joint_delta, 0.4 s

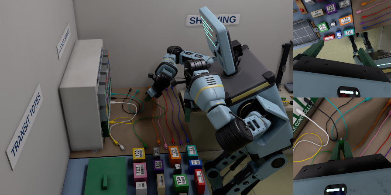R joints 120 47 -94 123 57 -103 116, 508 -264 104, 43 -38 -82, -67 -74 0, 13. L joints 149 49 -76 117 126 -111 49, 356 214 334, 0 0 -100, -48 -88 0, 110. Torso joints 380. Base. Camera 626 1227 1056, -6 -84 -53, -100 8 -1

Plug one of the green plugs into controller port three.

R504372500430485566397487 L501500501499501499500500 T499 B500500500
